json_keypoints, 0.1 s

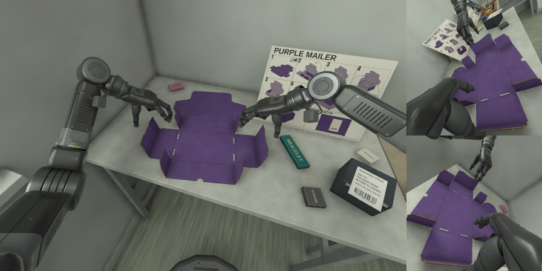R 531 -161 118, 3 7 -100, 37 93 7, 96, tips 15 -12 123, 24 106 124, 6 107 125, -10 40 66, -21 39 60. L 552 207 118, 2 -7 -100, -26 96 -7, 96, tips 15 12 123, 23 -102 126, 6 -107 125, -10 -40 66, -21 -39 59. Base. Head 3 44. Camera 110 4 545, 67 4 -74, 5 -100 0
{"right": {"points": [527.6, -169.3, 237.5, 509.6, -215.2, 113.6, 551.9, -107.5, 121.9], "thumb": [15.4, -11.9, 122.7], "index": [23.9, 106.2, 124.0], "middle": [5.9, 106.6, 124.9], "ring": [-9.7, 40.0, 66.2], "little": [-21.2, 38.9, 59.7]}, "left": {"points": [549.5, 214.6, 237.6, 536.9, 262.6, 113.9, 566.9, 150.8, 121.9], "thumb": [15.2, 12.1, 123.0], "index": [22.9, -101.5, 125.6], "middle": [6.3, -106.5, 125.4], "ring": [-9.7, -40.0, 65.8], "little": [-21.2, -39.2, 59.3]}, "base": [0.0, 0.0, 0.000], "head": [0.052, 0.768]}

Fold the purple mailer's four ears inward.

{"right": {"points": [527.4, -170.8, 237.3, 512.1, -211.5, 113.9, 548.4, -114.1, 121.4], "thumb": [15.4, 1.1, 123.7], "index": [23.8, 94.2, 125.0], "middle": [5.9, 98.5, 124.9], "ring": [-9.8, 40.1, 66.8], "little": [-20.6, 39.0, 59.7]}, "left": {"points": [548.0, 199.6, 238.0, 536.1, 248.0, 114.5, 564.1, 136.4, 121.9], "thumb": [15.2, 6.1, 124.5], "index": [23.9, -102.5, 125.6], "middle": [6.3, -103.5, 125.4], "ring": [-9.7, -40.1, 66.4], "little": [-20.4, -38.9, 58.6]}}
